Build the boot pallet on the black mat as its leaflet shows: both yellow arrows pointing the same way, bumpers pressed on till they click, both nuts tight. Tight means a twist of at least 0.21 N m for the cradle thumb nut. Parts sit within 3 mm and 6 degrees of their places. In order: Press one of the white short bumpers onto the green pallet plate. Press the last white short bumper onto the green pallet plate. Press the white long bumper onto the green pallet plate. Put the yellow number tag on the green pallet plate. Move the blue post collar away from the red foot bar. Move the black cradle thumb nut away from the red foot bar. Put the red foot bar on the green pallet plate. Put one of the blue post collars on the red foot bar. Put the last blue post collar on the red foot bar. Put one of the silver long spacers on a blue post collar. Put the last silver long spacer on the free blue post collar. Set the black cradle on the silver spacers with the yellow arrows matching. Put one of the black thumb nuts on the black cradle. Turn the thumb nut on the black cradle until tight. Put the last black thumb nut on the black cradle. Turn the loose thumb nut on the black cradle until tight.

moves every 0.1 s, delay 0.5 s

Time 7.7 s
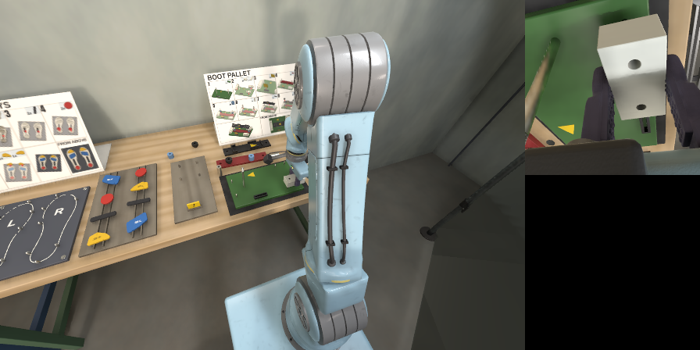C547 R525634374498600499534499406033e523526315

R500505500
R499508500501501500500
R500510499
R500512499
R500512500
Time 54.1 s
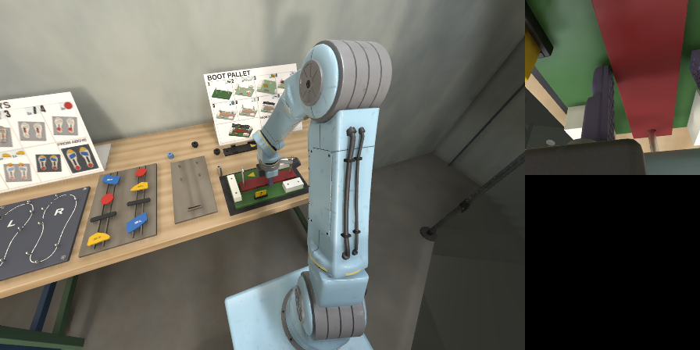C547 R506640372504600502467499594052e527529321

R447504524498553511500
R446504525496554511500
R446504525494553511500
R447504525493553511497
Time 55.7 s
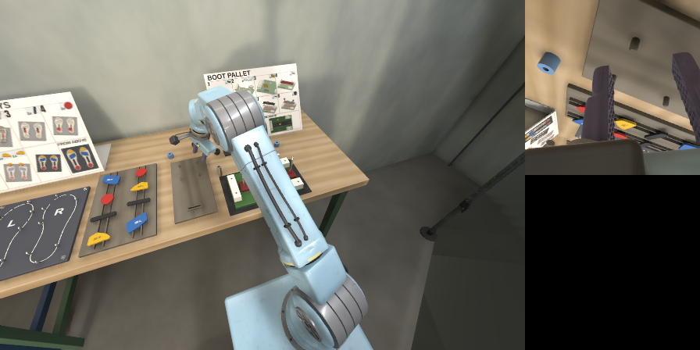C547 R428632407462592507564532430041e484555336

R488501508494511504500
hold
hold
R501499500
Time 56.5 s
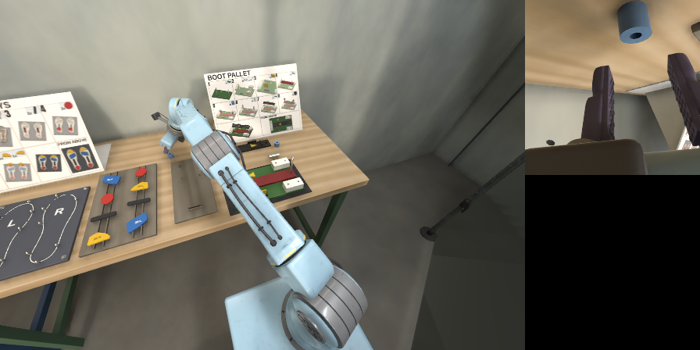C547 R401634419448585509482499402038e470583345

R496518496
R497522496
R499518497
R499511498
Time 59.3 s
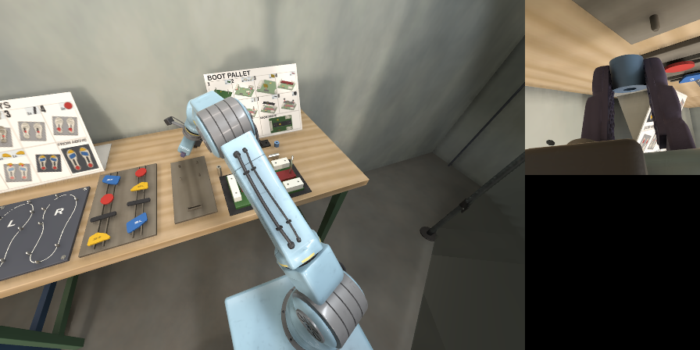C547 R423630404447585503497502400022e481557336

R550481472499491500500
R551483472499491500500
R549485472499491500500
R545491474499491500500
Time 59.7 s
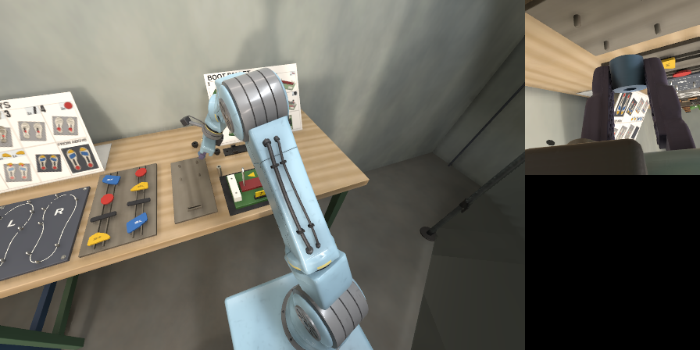C547 R444622392448585496510501401022e496541328

R539497478499492500500
R526502486499495500500
R513504493
R504504498499499500500
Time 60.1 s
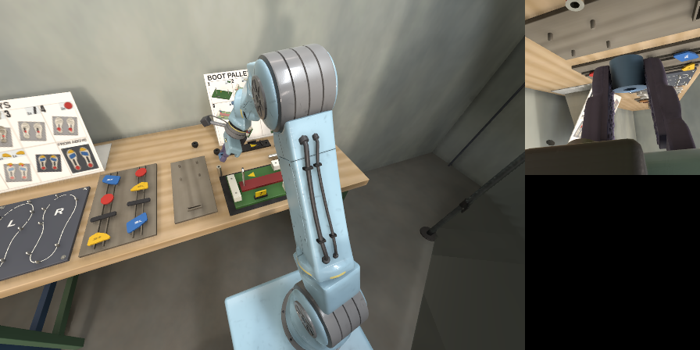C547 R466614380449585489523501403022e510530319

hold
hold
hold
R500501500
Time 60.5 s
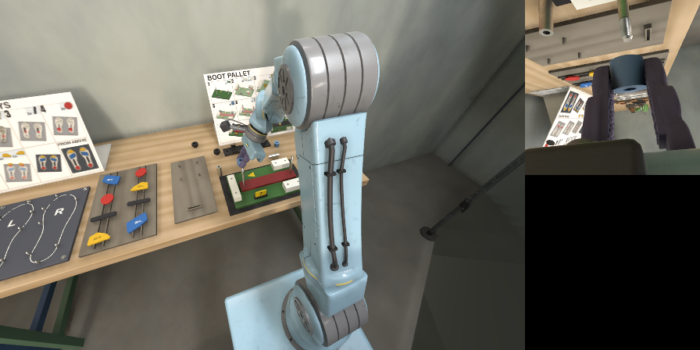C547 R480613372450585484532501405022e518526313

R500504500501500500500
R501507500
R501510500
R500514500
R500519500
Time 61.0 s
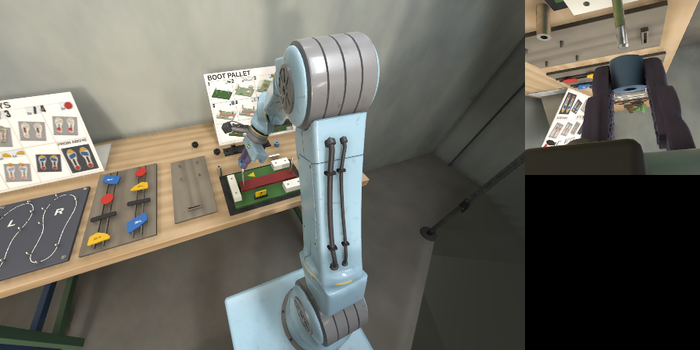C547 R481614371450585483533500406022e519526313

R500524500
R501527500
R500528500
R500527500
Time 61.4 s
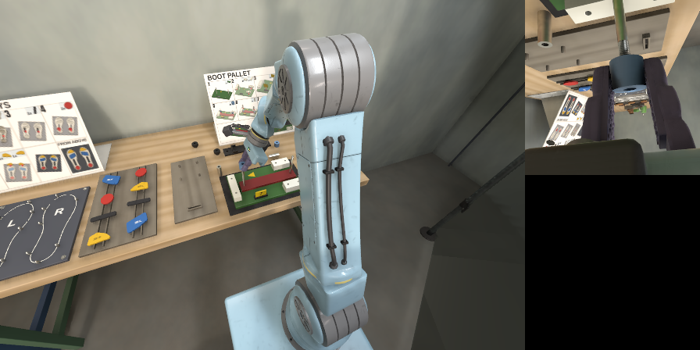C547 R481617372450585484533501406022e518526314

R501524500
R501520500
R500513500
R500507500
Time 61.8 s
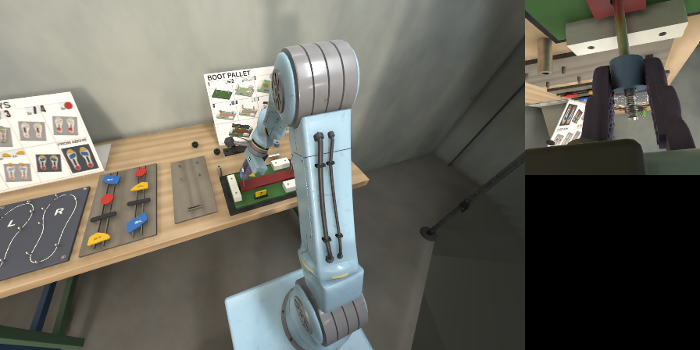C547 R481628372450585484533501406022e517529319

hold
hold
R500501500500500500515
R500501500500500500510
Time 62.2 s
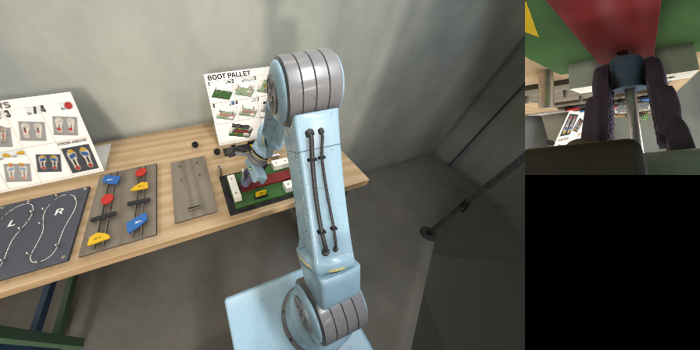C547 R481638372450585484533501406022e515533326

hold
hold
hold
R500498500
R500494501
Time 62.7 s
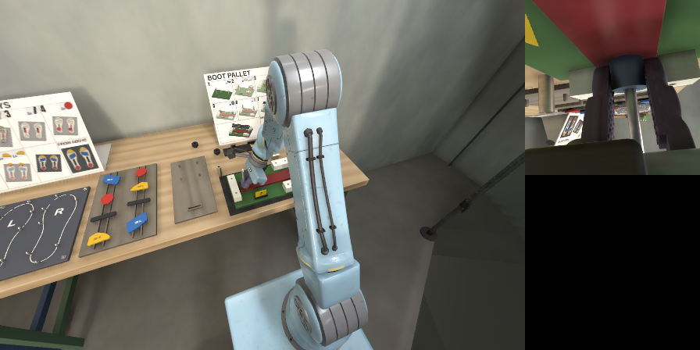C547 R481638372450585483533501406023e515534327

R500482502
R499470502
R500460501
R502456502
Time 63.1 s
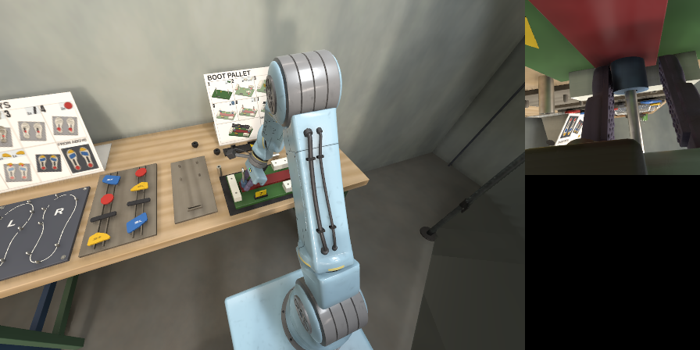C547 R481639372450585483533501406032e515534327

R511462509
R521472519500499500503
R531489532
R535502542
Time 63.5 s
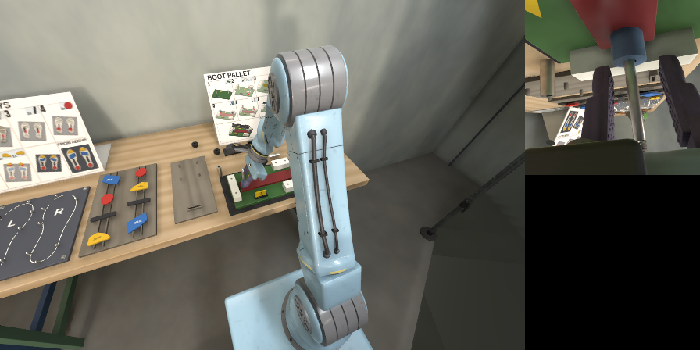C547 R481631372450585484533501406032e516531323

R531513549
R525518554
R521520555
R520521556
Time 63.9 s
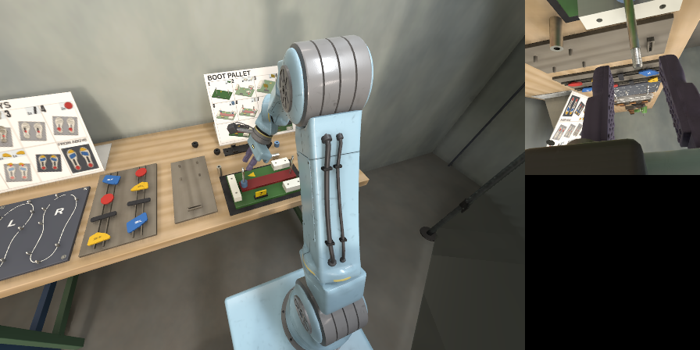C547 R485615376450585483533501406035e520527317

R519521556
R519521555500500500503
R517519550500500500503
R515517544
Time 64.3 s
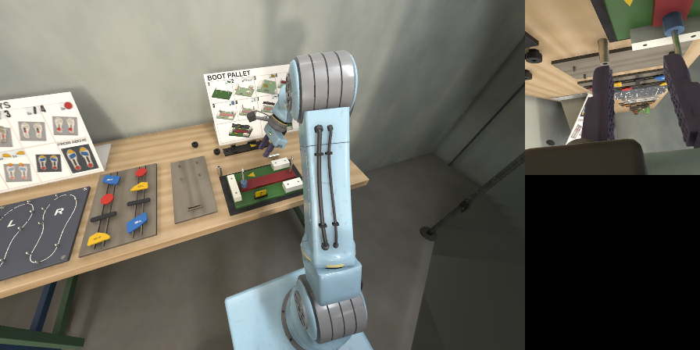C547 R498619396450585483534501406035e523537333

R512514537
R510512531
R506509522
R502504510
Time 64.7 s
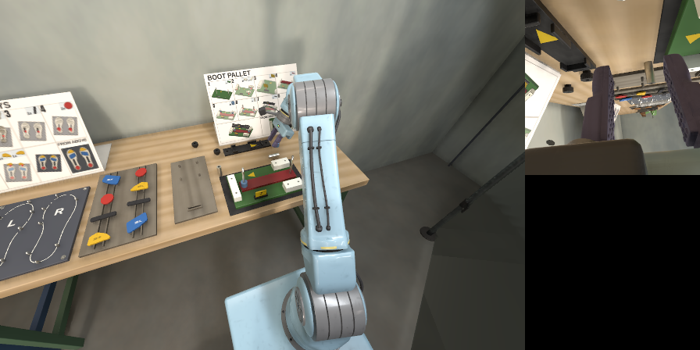C547 R507627420450585482534500406037e527556353

hold
R500499500
hold
hold
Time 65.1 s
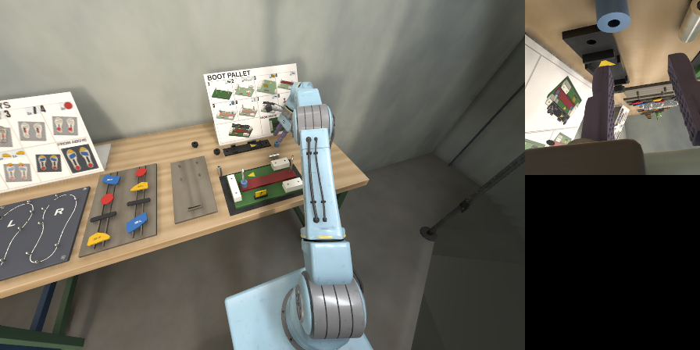C547 R513633437450585482534500406038e532576366

R499506498
R499513496
R498519496
R499522497
R500518497
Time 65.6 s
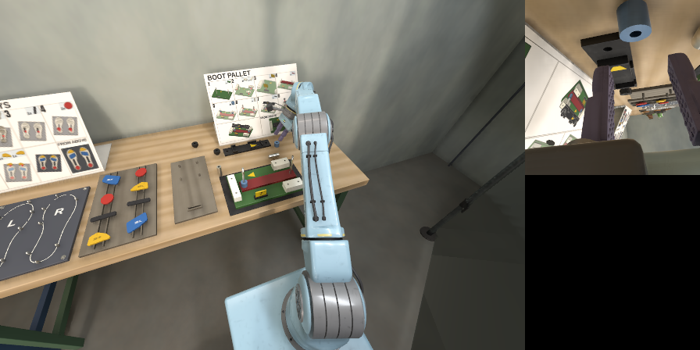C547 R514634439450585483534501406038e533581368

R501511497
hold
R500501500
hold
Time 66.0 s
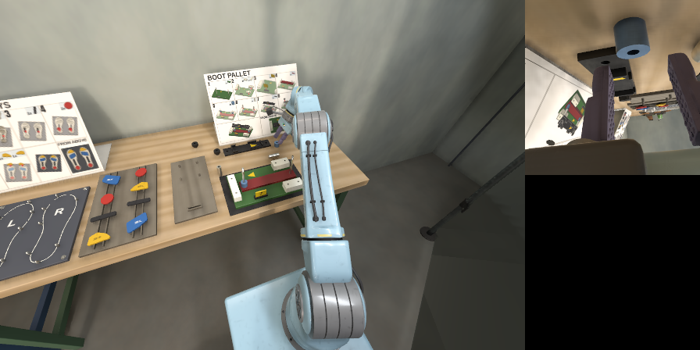C547 R513639438450585483534501406038e533580367

R500500500500500501462
hold
R500500500500500500500
hold
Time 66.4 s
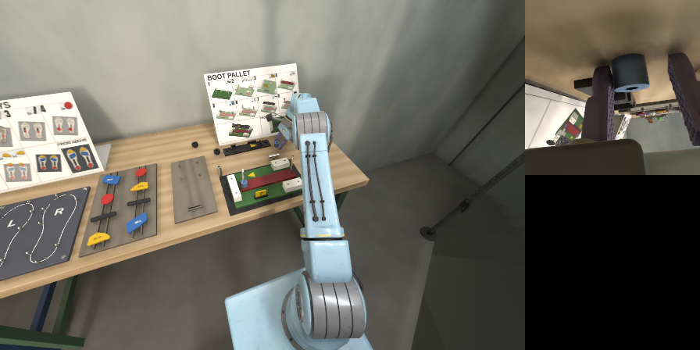C547 R513644437450585483534501406038e532581367

hold
hold
hold
hold
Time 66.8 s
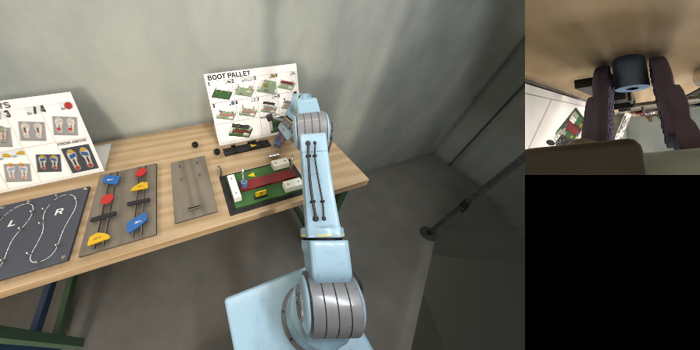C547 R513644437449584483534501406023e533581368

R500494499
R501487496
R503477486
R505470475
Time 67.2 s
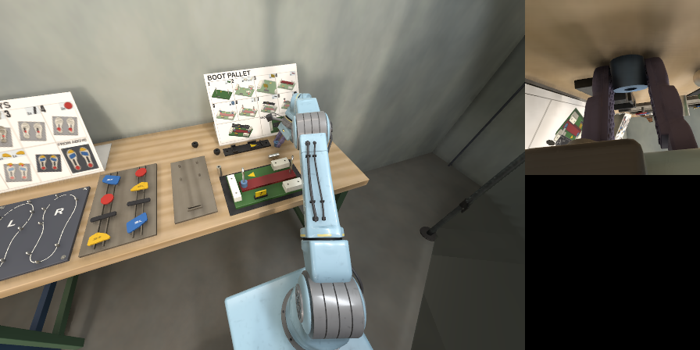C547 R513644437450585483534501406022e533581368

R508464463
R510464455
R511464451
R510466451
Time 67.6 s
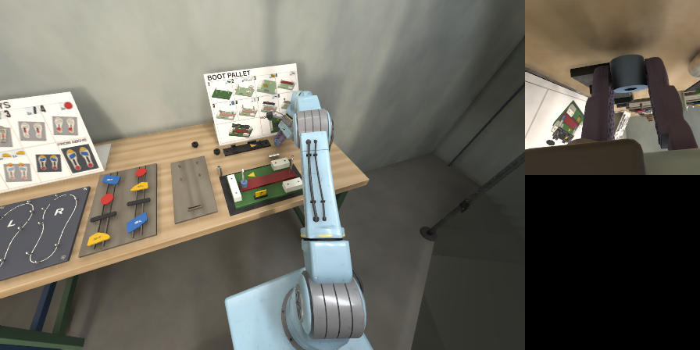C547 R513641436450585483534501406022e533578367

R510469450
R511473449
R511483451
R509493457
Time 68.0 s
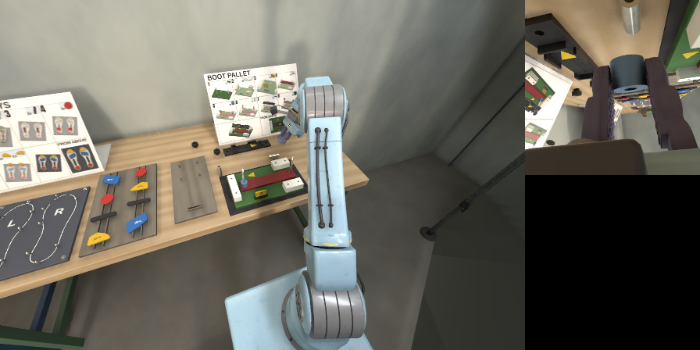C547 R517626420449585484534502406022e533557354

R506501471
R504504485
R502504495
hold
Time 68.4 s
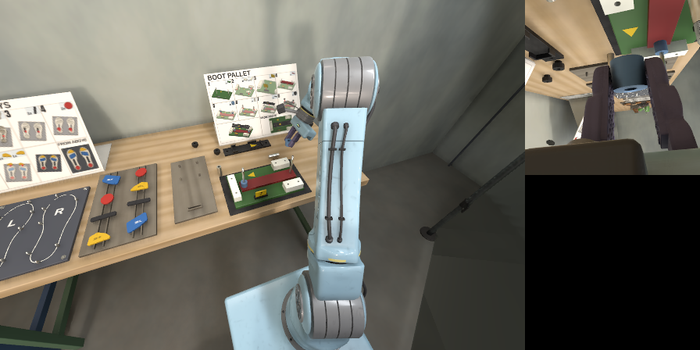C547 R522613398450585484534502406022e534538336

hold
hold
R500502501
R501504501
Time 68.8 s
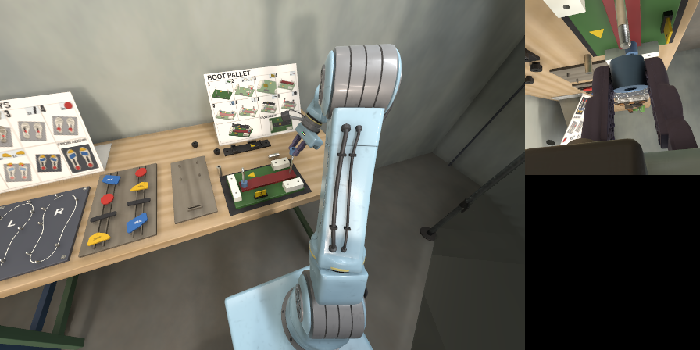C547 R524614387450585483534501406022e534531326

R501507500
R500509500
R500514500
R500519500
R500524500
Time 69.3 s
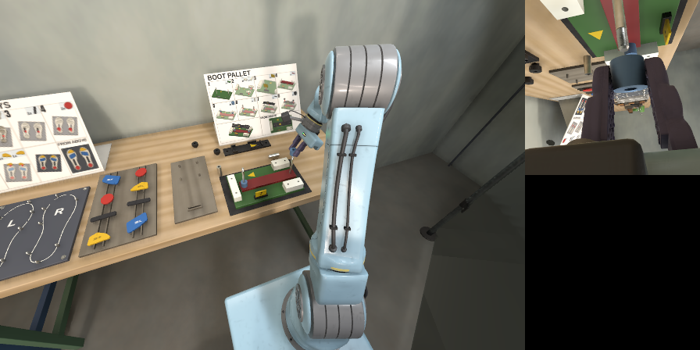C547 R524614387450585483534501406022e535532326

R500526500
R500527500
R501527500
R500523500
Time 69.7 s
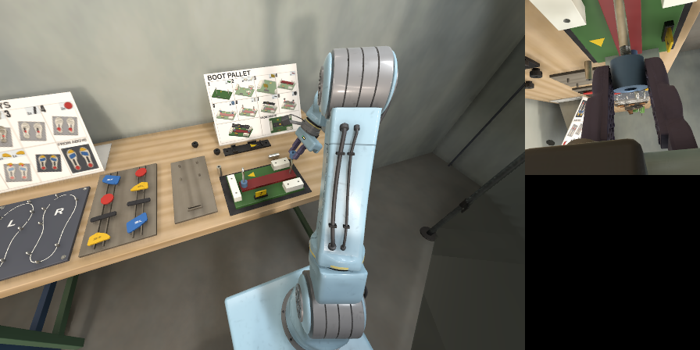C547 R524618387450585483534501406022e535533328

R500519500501501500500
R500512500
R501507500500500500500
hold
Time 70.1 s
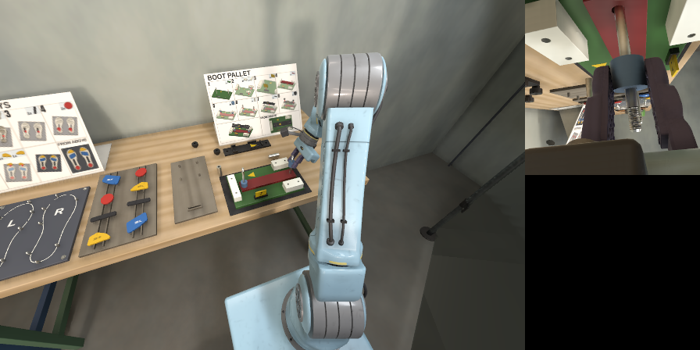C547 R524630387450585483534501406022e535537334

R500501500
hold
hold
R500501500500500500515
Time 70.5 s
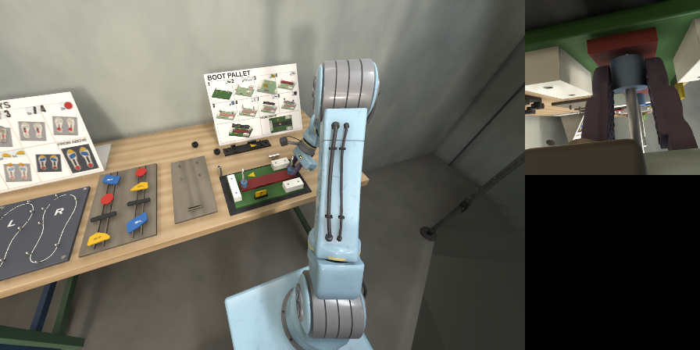C547 R524638388449585484533502406022e535540338

R500501500500500500509
hold
hold
R500499500
R500497501
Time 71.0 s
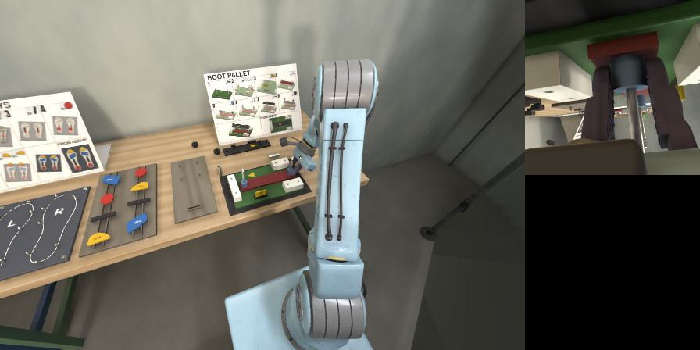C547 R524638388449585483533501406023e535540338

R499488502
R499476502
R500464501
R500455500
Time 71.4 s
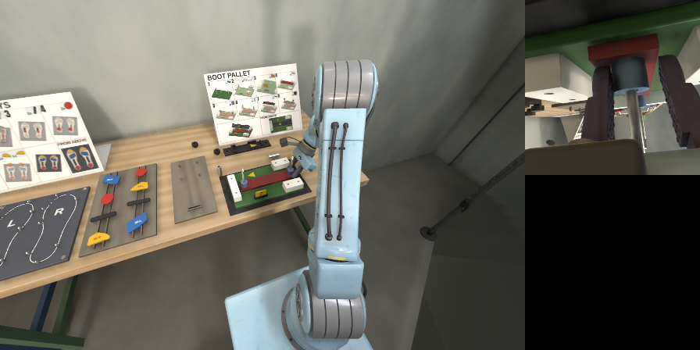C547 R524639388449585483533501406032e535540338

R495455500501500499500
R486463501501500497500
R471480502502500494500
R455498503503500491500
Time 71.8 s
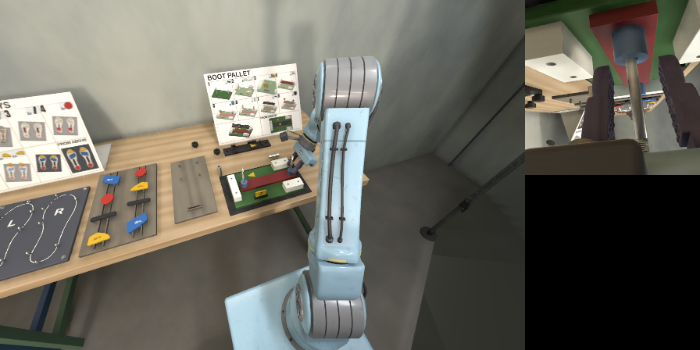C547 R524631388450585483533501406032e535538336

R445511503504500489500
R442516503504500488500
R442516503504500488500
R440516503504500488500
